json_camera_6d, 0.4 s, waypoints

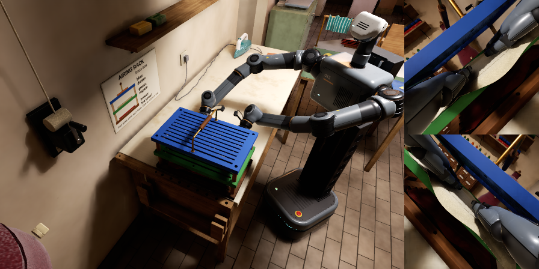R 1 19 1375, -14 91 40, -23 36 -91, 28, tips 58 103 74, 33 142 96, 6 153 102, -22 145 95. L 144 75 1317, -22 87 43, 56 -25 79, 29, tips 58 -103 74, 33 -143 97, 6 -153 102, -22 -144 97. Base. Camera 1885, 0 -72 -69
{"right": {"position": [0.001, 0.019, 1.375], "rotation": [0.964, 0.217, -0.154, -0.226, 0.360, -0.905], "gripper": 0.028, "thumb": [0.058, 0.103, 0.074], "index": [0.033, 0.142, 0.096], "middle": [0.006, 0.153, 0.102], "ring": [-0.022, 0.145, 0.095]}, "left": {"position": [0.144, 0.075, 1.317], "rotation": [-0.795, -0.420, 0.439, 0.565, -0.245, 0.788], "gripper": 0.029, "thumb": [0.058, -0.103, 0.074], "index": [0.033, -0.143, 0.097], "middle": [0.006, -0.153, 0.102], "ring": [-0.022, -0.144, 0.097]}, "base": [0.000, 0.000, 0.000]}

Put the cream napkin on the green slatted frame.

{"right": {"position": [0.001, 0.022, 1.374], "rotation": [0.965, 0.213, -0.155, -0.225, 0.362, -0.905], "gripper": 0.028, "thumb": [0.059, 0.103, 0.074], "index": [0.033, 0.142, 0.097], "middle": [0.006, 0.153, 0.102], "ring": [-0.022, 0.144, 0.097]}, "left": {"position": [0.144, 0.076, 1.317], "rotation": [-0.795, -0.416, 0.441, 0.566, -0.249, 0.786], "gripper": 0.028, "thumb": [0.058, -0.103, 0.074], "index": [0.034, -0.143, 0.097], "middle": [0.006, -0.152, 0.103], "ring": [-0.022, -0.144, 0.097]}, "base": [0.000, 0.000, 0.000]}
